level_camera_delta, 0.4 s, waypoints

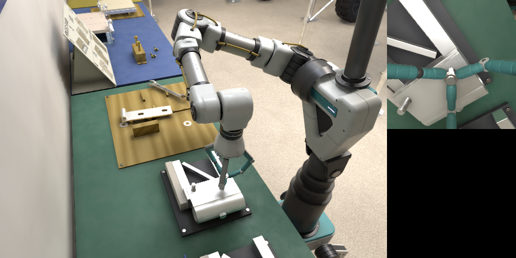R 98 676 518, 0 100 0, 69 0 -73, 14, tips 0 -14 167, 11 6 167, -12 7 166. Base. Camera 730, 0 66 75, 100 0 0

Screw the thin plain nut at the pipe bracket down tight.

R500500500501432500504t500497500i501501500m499501500 B500500500
